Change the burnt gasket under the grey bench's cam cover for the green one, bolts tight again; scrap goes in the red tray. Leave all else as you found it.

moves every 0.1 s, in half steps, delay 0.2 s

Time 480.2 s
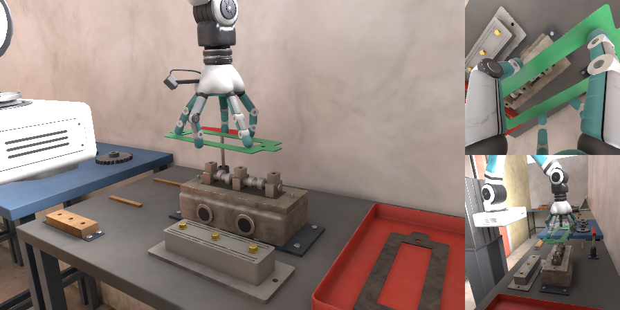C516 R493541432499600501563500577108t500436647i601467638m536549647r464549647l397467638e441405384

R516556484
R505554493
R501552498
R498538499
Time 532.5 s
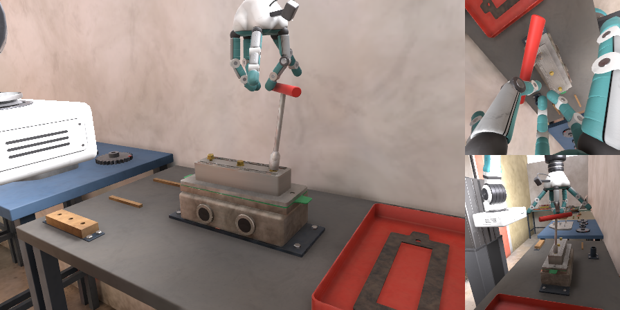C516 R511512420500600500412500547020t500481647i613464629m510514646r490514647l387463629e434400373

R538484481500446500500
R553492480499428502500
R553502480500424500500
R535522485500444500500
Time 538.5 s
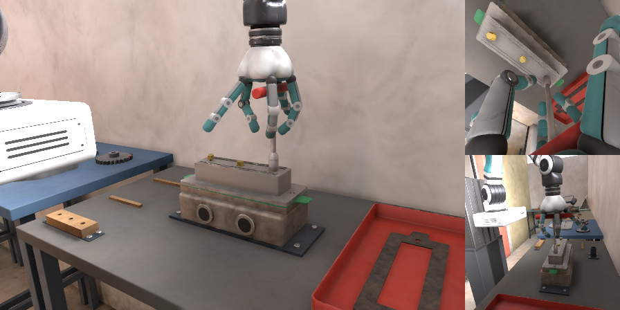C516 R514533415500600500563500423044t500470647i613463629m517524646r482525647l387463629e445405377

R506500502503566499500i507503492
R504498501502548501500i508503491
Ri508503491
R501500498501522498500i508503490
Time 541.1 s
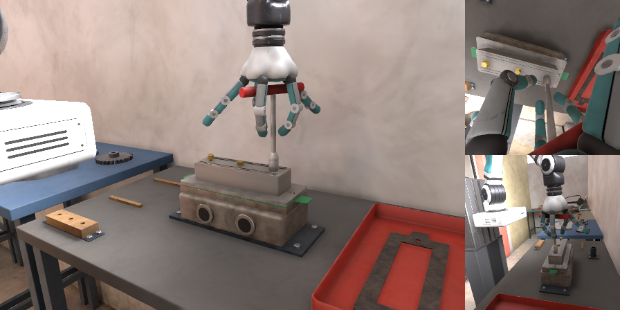C516 R515533416499600500531500405041t500470647i622467621m517524646r479516646l387463629e447405378

R506472489500468500500i492495507r502508501
R510470484500480500500i492493507r503510502
R511476481500492500500i495494504r504510501
R507484486i498497501r503506501
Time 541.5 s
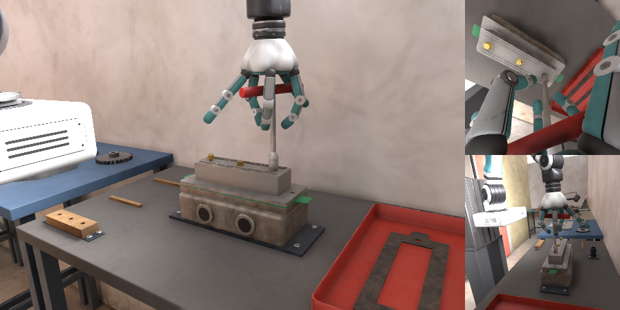C516 R516529414500600500555500417041t500470647i618468626m517524646r479516645l387463629e445404377

Ri498499501
hold
hold
Rt500503500m498497500r502497500
Rt500505500m497496500r503496500
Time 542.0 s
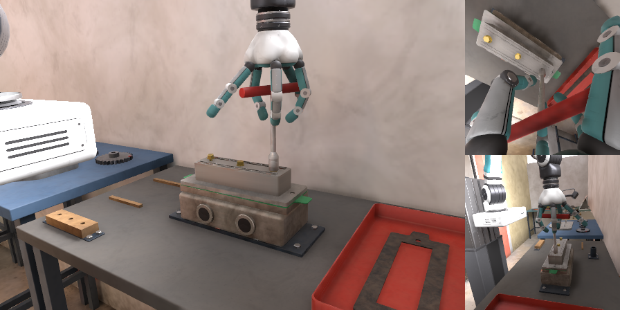C516 R517527412500600500556500417043t500470647i613464629m517524646r482524647l387463629e443404375

R500500500t500505500r503496500
Rt500505500m497496500r503496500
Rt500505500m497496500r503496500
R499498497t500505500m497496500r503496500
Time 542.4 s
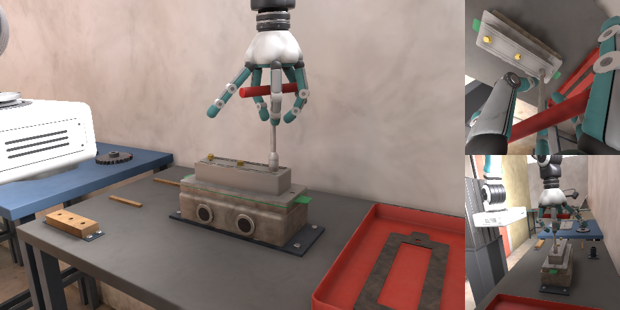C516 R517527413500600500556500417034t500475647i613463629m515520646r485520647l387463629e444404375

Rt500505500m497496500r504496500
Rt500505500m497496500r504496500
R499498497t500505500m497496500r504495500
Rt500505500m497496500r503495500
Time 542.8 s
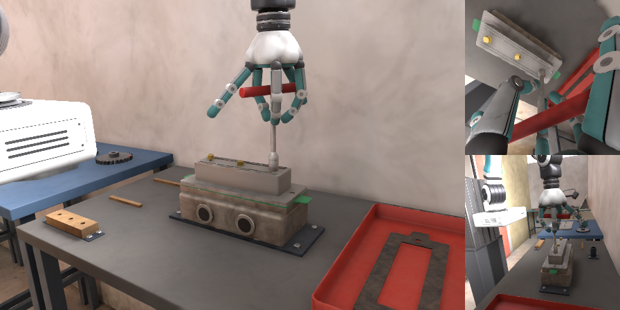C516 R517527412500600500556500417023t500481647i613463629m512516647r488516647l387463629e444404375

Rt500505500m497496500r503495500
Rt500505500m497495500r504495500
Rt500505500m497495500r504495500
Rt500501500m496495500r502498499
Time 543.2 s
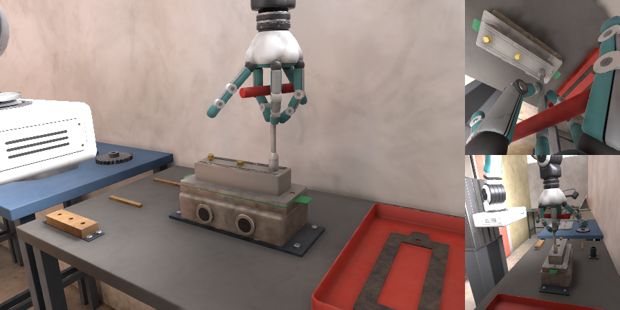C516 R517527412500600500556500417011t500487647i613463629m508512647r492511647l387463629e444404375

Rt500500499m495494500r501499498
Rt500507497i499500501m497496497r505494496l501500501
Rt500515491i497501503m493492492r509488492l505501504
Rt500519489i494502505m492490490r510486491l506502505
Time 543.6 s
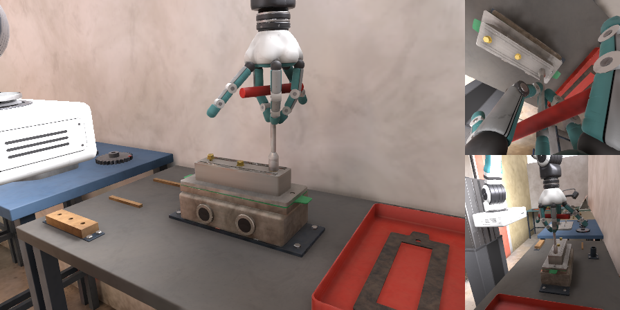C516 R517527412500600500556500417007t500487648i613463629m506507649r493509647l387463629e444404375

Ri494502505m492489491l506502505
Rt500516490i494502505l506502505
Ri494502505r509485490l506502505
Ri494502504l506502505
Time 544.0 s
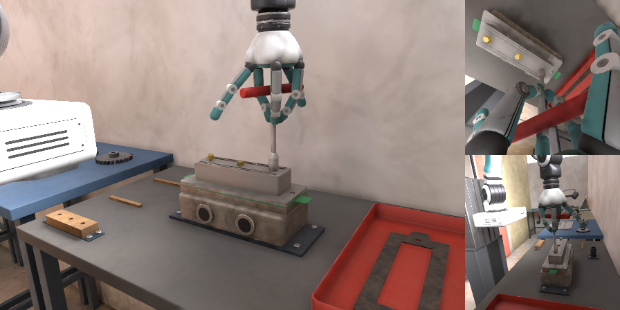C516 R517527412500600500556500417004t500490647i607465634m506507647r494509648l393465634e444404375

Ri494502504l506502504
Ri494502504r508485490l506502504
Ri493502504l505502503
Ri493502504l505502503
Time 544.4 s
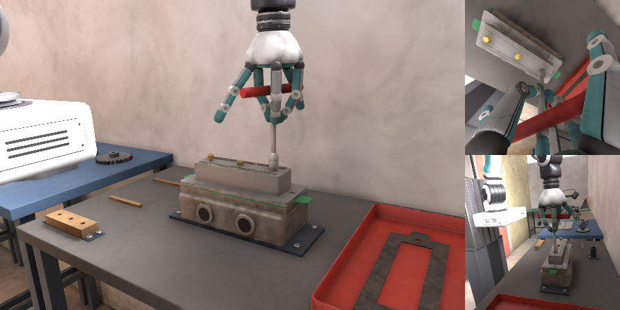C516 R517527412500600500556500417004t500490647i599468639m506507647r494509648l401468640e444404375

Ri493502504l505501503
hold
Ri496502502l503501501
hold
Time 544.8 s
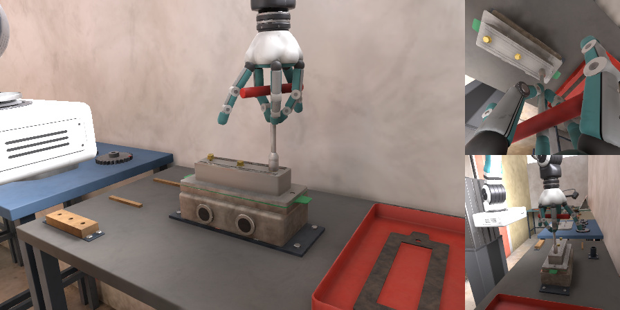C516 R517527412500600500556500417004t500490647i592470643m506507647r494509648l406469643e444404375

hold
Rl503501501
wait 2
R499488497
R496478499
R488472504500504500500r507484491
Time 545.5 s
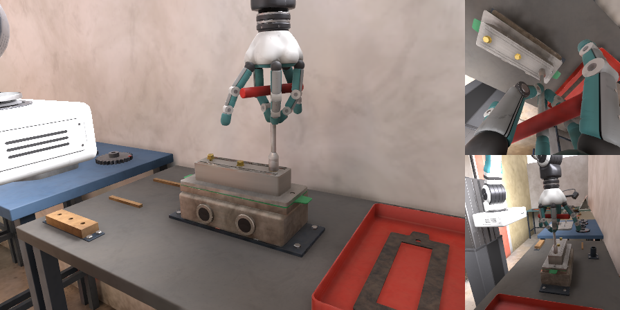C516 R517526412500600500556500417004t500490647i589471645m506507647r494509648l411471645e443404375

R476470515500508500500
R454478529500516500500t500518489m491488491r508483489
R436490539500526500500t500520487m490487489r510481487
R427496545500528500500t500522485m489485488r511480485
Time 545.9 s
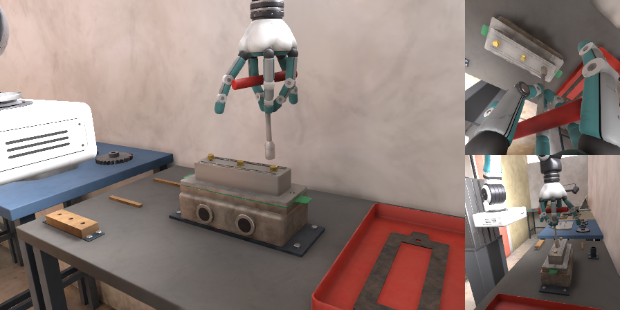C516 R513521415500600500553500415004t500490647i589471645m506507647r494509648l411471645e440402374

R427496547502528501500m489486488
R429496545502528501500
R430496543500528500500
R436502539500526500500
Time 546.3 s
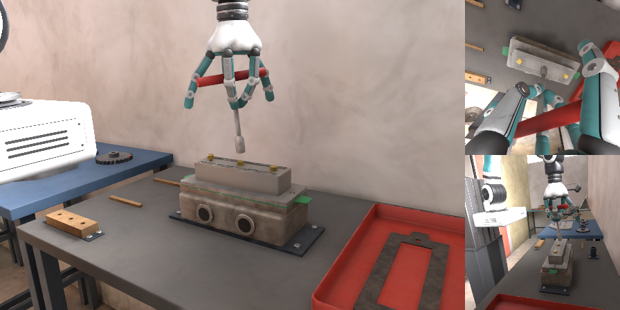C516 R497521425500600500533500406003t500490647i589471645m505507646r494509648l411471645e432400374

R446506532502522501500
R471506517
R490500503
hold
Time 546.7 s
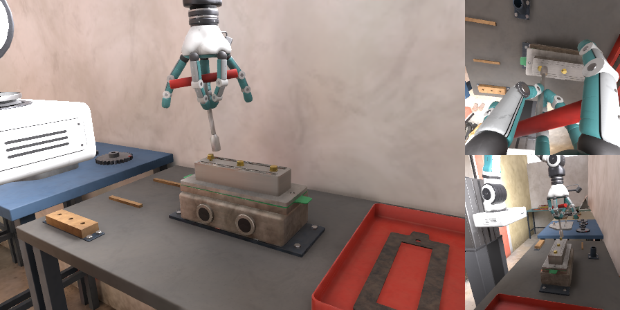C516 R485522434501600500516500401003t500490647i589471645m505507646r494508648l411471645e427399374

hold
R501498498
hold
Rt499522485m490487489r511479485
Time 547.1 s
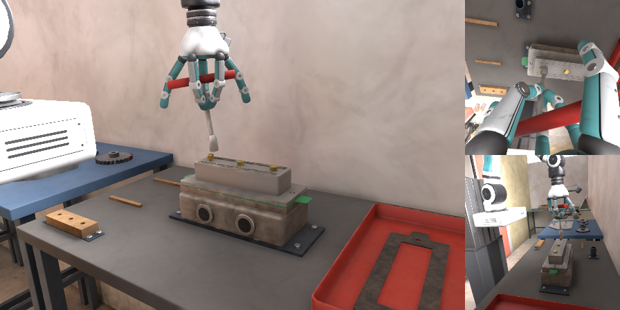C516 R484522434500600500516500401003t500490647i589471645m505507646r494508648l411471645e427399374

R501498498
hold
hold
R503502499497492509500
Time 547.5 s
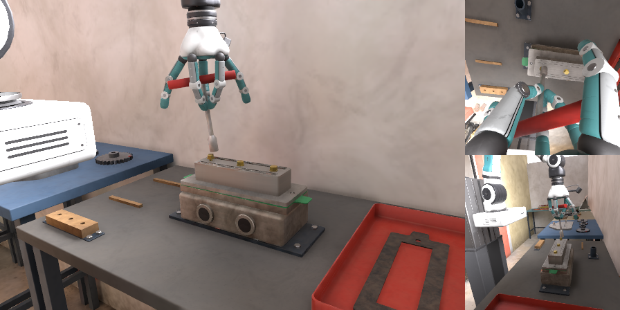C516 R484522434500600500516500401003t500490647i589471645m505507646r493508648l411471645e427399374

R504510499492486516500
R504516499494500511500
R501516498499516504500
R499506496502514501500
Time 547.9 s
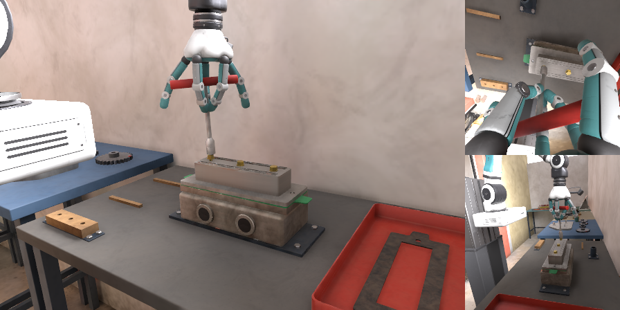C516 R485524434493600497521498402003t500490647i589471645m505507646r493508648l411471645e431400377

R499500496
hold
hold
R499494497501502498500t499512493m495493495r506489493
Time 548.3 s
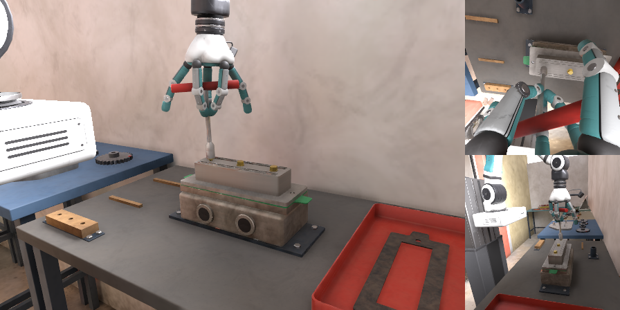C516 R485525434492600498514499401003t500490647i589471645m505507646r493508648l411471645e432401379

R499488497502504494500t500501500m499500500r500499500
R499486497502504494500t500499500m500501500r500501500
R499486497502502494500
R499484497502502494500t500500499m501500499r500500499
R499480497502504494500t500499499m501501500r500500499
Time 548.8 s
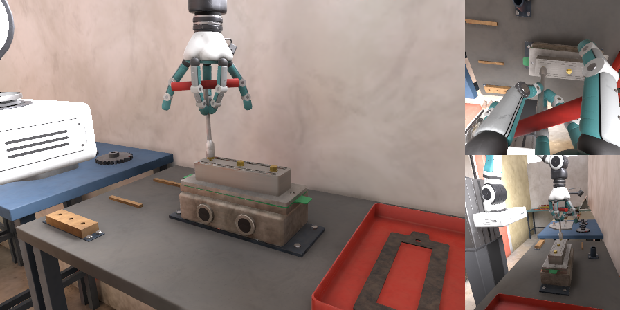C516 R485524434495600499511499401007t500488648i589471645m506508647r492510649l411471645e430400376

R499464497501504496500t500495499i502499499m503504500r497503499l498499499
R499446497501502496500t500491499i511496494m505507500r495507498l489496494
R499432497t500490500i516495491m506510501r494508499l484495491
R499432497t500490500i513495492m507511500r494509499
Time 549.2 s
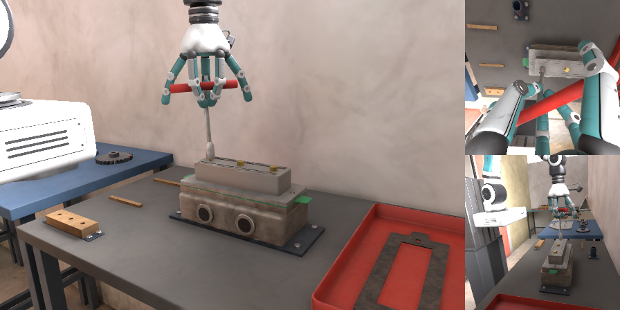C516 R485519434499600500509500400010t500486647i589471645m507509646r492511648l411471645e427399374

R501456498t500490500i512496491m507511500r494509500l488496491
Rt500493500i509497492l491497492
Rl493498494
Ri504499496
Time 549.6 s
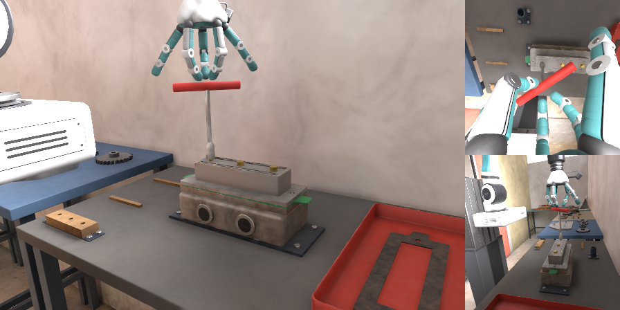C516 R484506434500600500509500400034t500474646i605466636m514520646r485520646l395466636e421398368

Rl498499498
hold
Rl499500499
hold
